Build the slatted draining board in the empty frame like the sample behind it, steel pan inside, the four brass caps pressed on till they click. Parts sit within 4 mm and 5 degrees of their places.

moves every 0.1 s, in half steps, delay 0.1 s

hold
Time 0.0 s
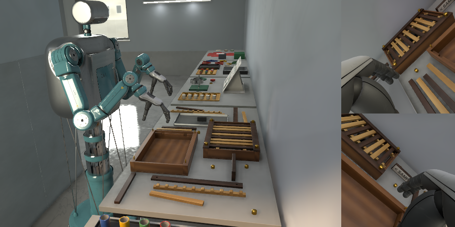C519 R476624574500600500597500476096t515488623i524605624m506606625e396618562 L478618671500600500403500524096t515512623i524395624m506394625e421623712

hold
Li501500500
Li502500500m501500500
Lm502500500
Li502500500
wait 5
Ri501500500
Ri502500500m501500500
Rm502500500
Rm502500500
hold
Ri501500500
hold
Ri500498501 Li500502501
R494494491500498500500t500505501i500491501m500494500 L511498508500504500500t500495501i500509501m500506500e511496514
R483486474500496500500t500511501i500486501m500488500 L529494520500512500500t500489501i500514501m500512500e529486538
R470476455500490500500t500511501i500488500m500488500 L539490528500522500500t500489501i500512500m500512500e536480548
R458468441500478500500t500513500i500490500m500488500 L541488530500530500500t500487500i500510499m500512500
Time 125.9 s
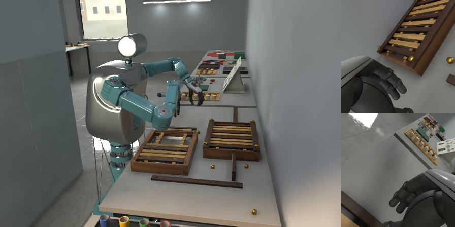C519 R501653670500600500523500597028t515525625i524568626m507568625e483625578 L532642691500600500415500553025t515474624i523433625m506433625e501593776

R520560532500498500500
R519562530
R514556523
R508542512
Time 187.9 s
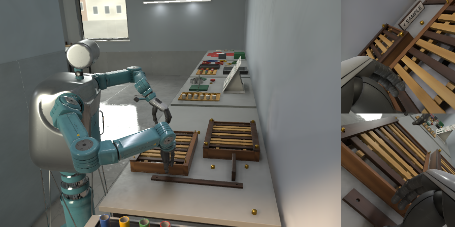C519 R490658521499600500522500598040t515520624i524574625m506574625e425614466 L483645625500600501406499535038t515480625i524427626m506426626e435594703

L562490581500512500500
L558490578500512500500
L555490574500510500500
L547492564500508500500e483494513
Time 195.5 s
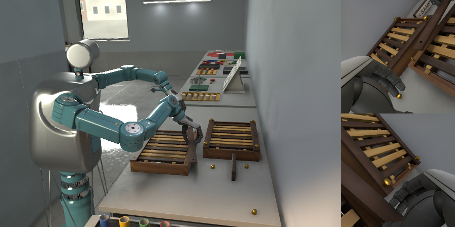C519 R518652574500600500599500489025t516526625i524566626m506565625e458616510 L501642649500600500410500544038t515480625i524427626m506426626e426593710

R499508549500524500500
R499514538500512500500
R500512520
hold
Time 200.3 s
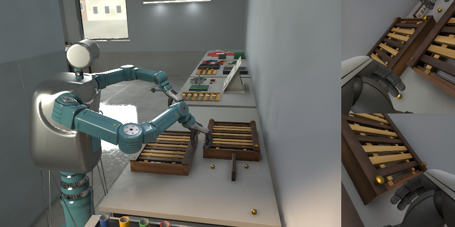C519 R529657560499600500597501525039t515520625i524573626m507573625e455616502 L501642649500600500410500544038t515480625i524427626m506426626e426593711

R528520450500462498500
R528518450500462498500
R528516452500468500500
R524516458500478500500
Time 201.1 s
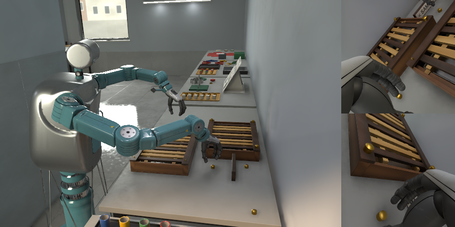C519 R537662546501600500583499555039t515520625i524573626m507573625e454617499 L501642649500600500410500544038t515480625i524427626m506426626e426593710

hold
hold
R509518508498500502500t500505500i500496500m500497500
R518534514t500507499i499496499m500497499
R516542511t501517496i499492498m500493498
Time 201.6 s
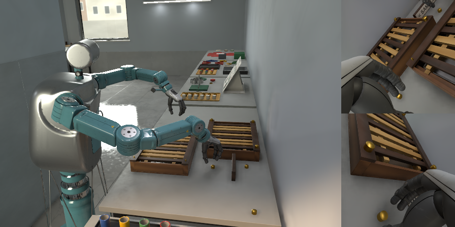C519 R539666547500600499583501555033t515523625i524571626m507571625e455618503 L501642649500600500410500544038t515480625i524427626m506426626e426593710

R507540505t500504499i500498499m500499499
R502532500t500497501i500501501m500500501e500506508
R502522500
R500510500
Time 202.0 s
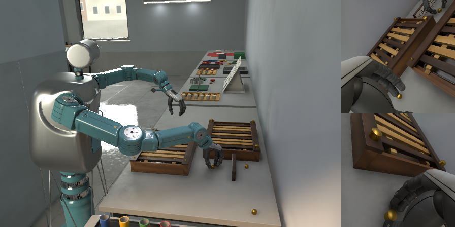C519 R540673548500600499583501555028t515526624i524569626m507570625e455619506 L501642649500600500410500544038t515480625i524427626m506426626e426593710

hold
hold
Rt500503500i501496500m500497500
Rt500506500i500494500m500495500
Ri500494500m500495500
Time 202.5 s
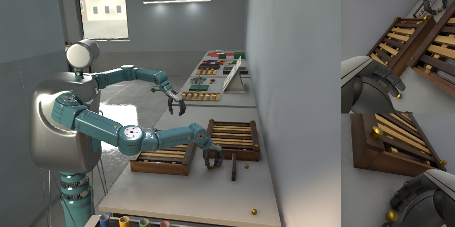C519 R540673548500600500583500555025t515527625i524567626m507567626e455620505 L501642649500600500410500544038t515480625i524427626m506426626e426593710

Rt500505500i500493500m500494500
Rt500505500i500494500m500494500
Rt500505500i500493500m500494500
R500504500t500506500i500493500m500494500
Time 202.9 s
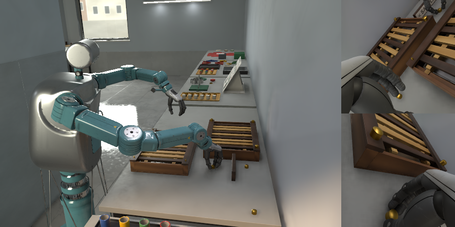C519 R540673548500600500583500555014t515532625i524561626m507561626e455620505 L501642649500600500410500544038t515480625i524427626m506426626e426593710

Rt500503499i500497499m500499499
Rt500507497i499497498m500498498
Rt501511496i499496498m499497498
Rt501513496i499495498m499495498
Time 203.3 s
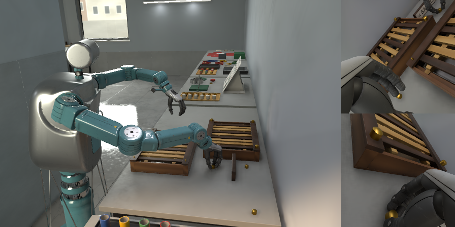C519 R540673548500600499583500555011t515533624i524558626m507559625e455620506 L501642649500600500410500544038t515480625i524427626m506426626e426593710

R500500498
R500494498
R500484500i499494498
R500476500
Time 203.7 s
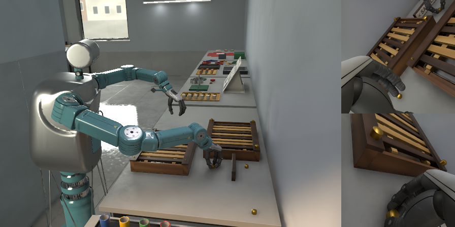C519 R540672548500600499584501555010t515534624i524558626m506559625e455619505 L501642649500600500410500544038t515480625i524427626m506426626e426593710

R500470500
R500468500
R500480500
R500492500
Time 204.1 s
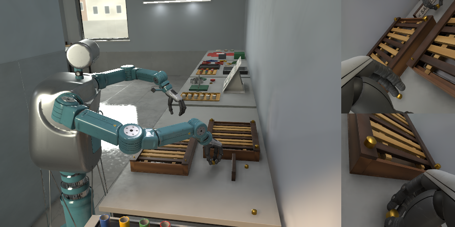C519 R540666548500600499583500555010t515534624i525558626m506559625e456617504 L501642649500600500410500544038t515480625i524427626m506426626e426593710

hold
hold
R482488501500498500500
R461476501500496500500
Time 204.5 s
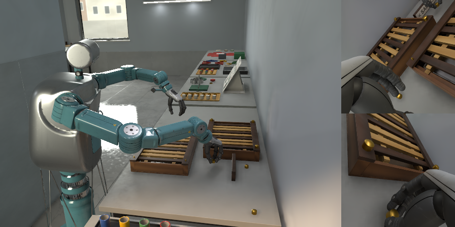C519 R539665548500600499583501556010t515534624i525558626m506559625e455617502 L501642650500600500410500544038t515480625i524427626m506426626e426593710

R435466500500488500500
R416460502500480502500
R404460502502474502500e460488431
R398464503502470502500
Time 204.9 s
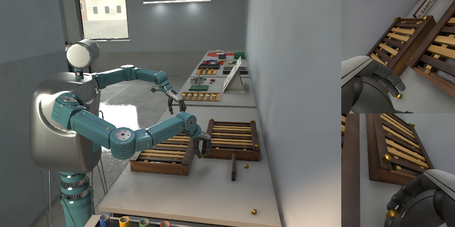C519 R520656548500600499574500568010t515534624i525558626m506559625e448616489 L501642649500600500410500544038t515480625i524427626m506426626e426593710

R394472502500468502500
R391480503500466502500
R389492503502466502500
R389500503502468502500
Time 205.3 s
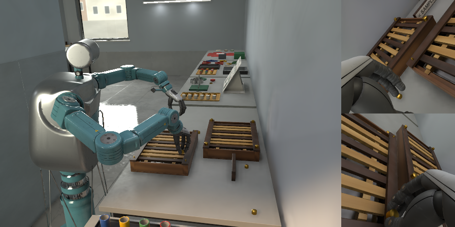C519 R496653548500600499555500583010t515534624i525558626m506559625e438614476 L501642649500600500410500544038t515480625i524427626m506426626e426593710

R389504503502468502500
R389504503502468502500e453488458
R389502503502468500500e452482462
R390500501500468502500
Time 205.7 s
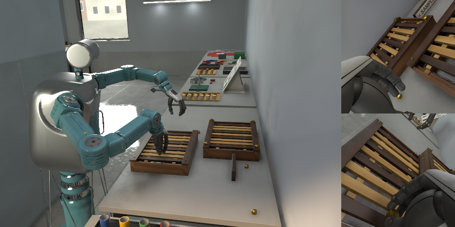C519 R473653549501600500535500594010t515534624i525558626m506559625e428612467 L501642649500600500410500544038t515480625i524427626m506426626e426593710

R394498502500472502500
R404500504502476502500
R426504502502484502500
R449506500
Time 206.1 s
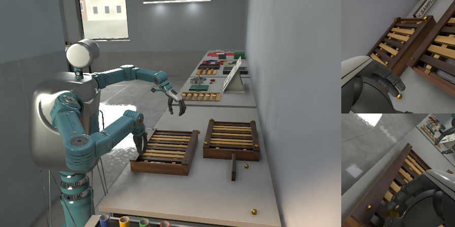C519 R455653549500600500521500598010t515534624i525558626m506559625e419609462 L501642649500600500410500544038t515480625i524427626m506426626e426593710

R473506501
hold
hold
R502500500500498500500i498493498
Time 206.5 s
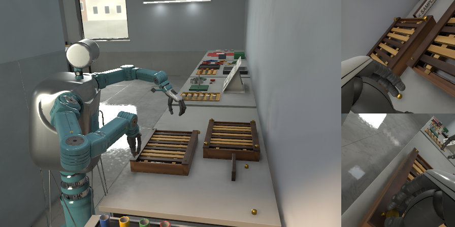C519 R452654549500600500521500598010t515534624i525558626m506559625e417609461 L501642649500600500410500544038t515480625i524427626m506426626e426593710

hold
hold
R493504505
R486506508
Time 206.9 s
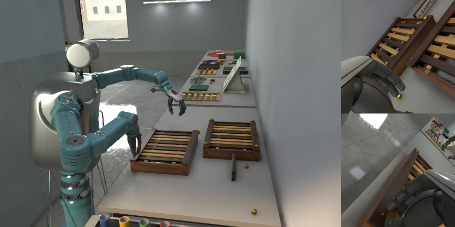C519 R452654549500600500520500598010t515534624i524558626m506559625e417609461 L501642649500600500410500544038t515480625i524427626m506426626e426593710

R487508506
R493508503
R498508502
R500506502
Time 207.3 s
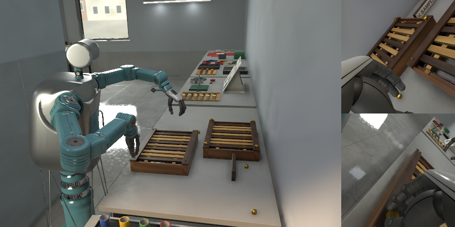C519 R450656550500600500520500598010t515534624i524558626m506559625e417610461 L501642649500600500410500544038t515480625i524427626m506426626e426593710

R500506500
R500508500
hold
hold
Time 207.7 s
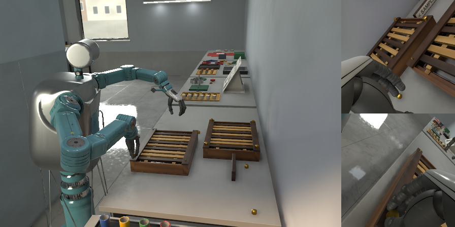C519 R450657550500600500520500598010t515534624i524558626m506559625e417610462 L501642649500600500410500544038t515480625i524427626m506426626e426593710

hold
Rt501505499i499497499m500498499
Rt500501500i500500501m500499500
Rt500499500i500501500m500501500
Rt500499500i500501500m500502500
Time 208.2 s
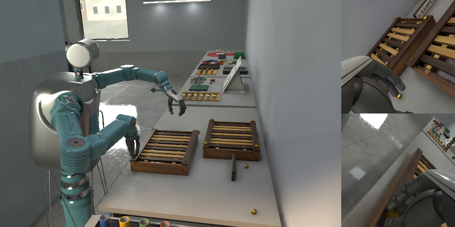C519 R450657550500600500520500598012t515532625i524559627m506560625e417610462 L501642649500600500410500544038t515480625i524427626m506426626e426593710

Rt500498500i500502499m500503500
Rt500498500i500503500m500503500
Rt500494500i500509500m500506500
Rt500495500i500507500
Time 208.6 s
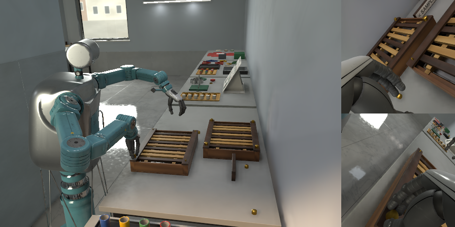C519 R450657550500600500520500598019t515529625i524563626m506564625e417610462 L501642649500600500410500544038t515480625i524427626m506426626e426593710

Rt500497500
hold
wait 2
R500494500500502498500
R500484502
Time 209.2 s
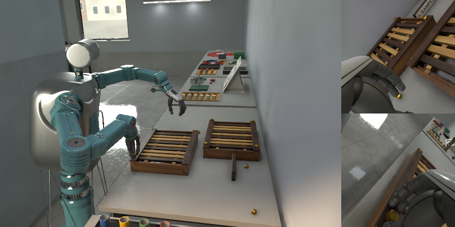C519 R450656551500600500521500598026t515526625i524567626m506567625e417610461 L501642649500600500410500544038t515480625i524427626m506426626e426593710

R502478511
R506480523
R507486528
R506496522
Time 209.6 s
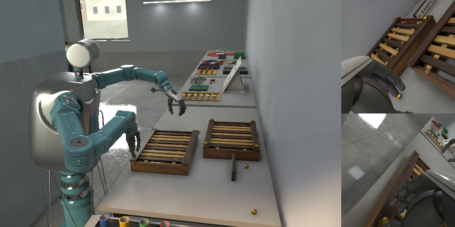C519 R451653555501600500521500598026t515526625i524567626m506567625e422611464 L501642649500600500410500544038t515480625i524427626m506426626e426593710

R504504511
R500514502
R498520498
R498524498
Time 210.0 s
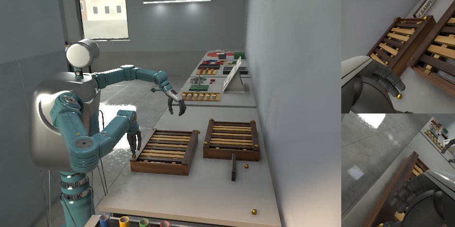C519 R451654556501600500521500598026t515526625i524567626m506567625e423613465 L501642649500600500410500544038t515480625i524427626m506426626e426593710

R502530498
R502534498
R502502498500500500500i499499500
hold
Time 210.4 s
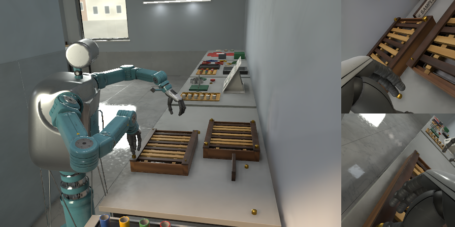C519 R451654556501600498521502598026t515527624i524567626m506567625e424613466 L501643649500600500410500544038t515480625i524427626m506426626e426593710

hold
R498502500
Rt501500500
hold
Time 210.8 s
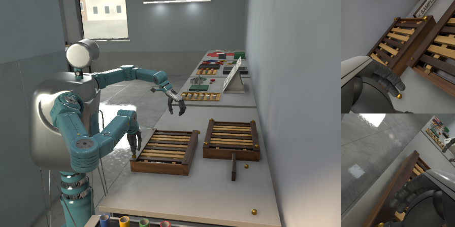C519 R451654556501600499521501598026t514526625i523567626m506567625e423613465 L501642649500600500410500544038t515480625i524427626m506426626e426593710

R498500500502500500500i500501500
R498496498504500501500
R496496489
R494496477
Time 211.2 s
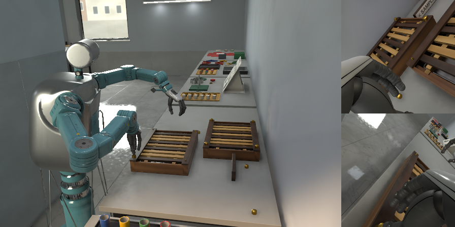C519 R451653555501600501521499598026t515526625i523567626m506567625e422612464 L501642649500600500410500544038t515480625i524427626m506426626e426593710

R495504475
R496516481
R498522489
R499522494
